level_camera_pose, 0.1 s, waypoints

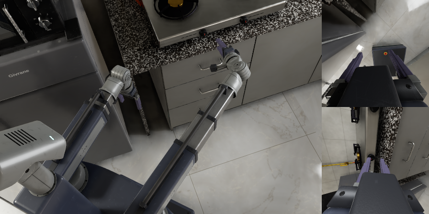R 133 1277 982, -26 41 87, 12 91 -39, 28. L -270 1417 787, 0 100 0, 89 0 -46, 80. Camera 1635, -8 88 47, 100 9 0
R533819495474541587512591461028 L432854447500600500589500454080

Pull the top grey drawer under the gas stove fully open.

R533831495474540588512591461028 L432866447
